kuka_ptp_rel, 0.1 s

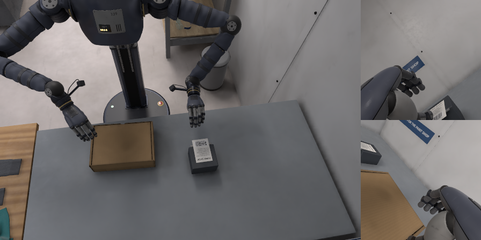R joints 62 55 -79 117 35 -36 45, 544 -111 181, 27 23 -93, 76 54 36, 57, tips 14 11 124, 21 82 125, 4 83 125, -13 83 121, -27 86 109. L joints 66 73 -120 113 -62 -66 137, 521 341 145, 81 -1 -58, -58 6 -81, 41, tips 15 -19 125, 21 -75 125, 4 -75 126, -13 -76 122, -28 -78 109. Torso joints 798. Base. Camera 1089 205 1196, -49 7 -87, 9 100 3

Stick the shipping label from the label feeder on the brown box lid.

R: PTP_REL {A1 -0.04, A2 -0.01, A3 0.03, A4 0.09, A5 -0.11, A6 -0.08, A7 0.07}
R: GRIP(56.9)
L: PTP_REL {A1 -2.52, A2 -1.57, A3 0.08, A4 -3.00, A5 -1.67, A6 -4.01, A7 2.76}
L: GRIP(40.8)
